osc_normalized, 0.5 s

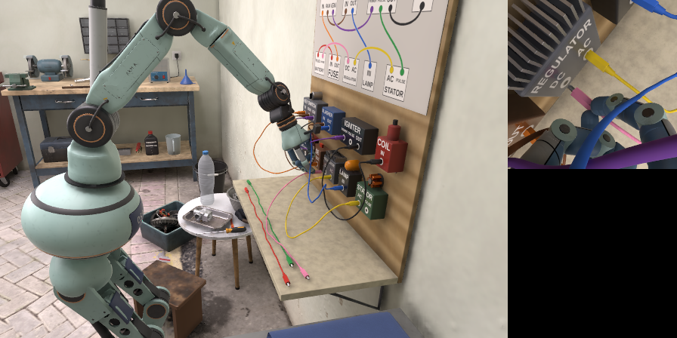R 606 -21 132, 46 -22 -86, -87 -29 -39, 12, tips 0 28 100, 10 1 143, -5 0 142. Base. Camera 329 -1035 547, 9 92 -37, 100 -9 1

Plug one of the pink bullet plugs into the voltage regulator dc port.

[0.081, 0.014, 0.009, 0.000, 0.000, 0.000, 0.84, 0.000, 0.000, 0.000, 0.000, 0.000, 0.000, 0.000, 0.000, 0.000, 0.000, 0.000, 0.000]
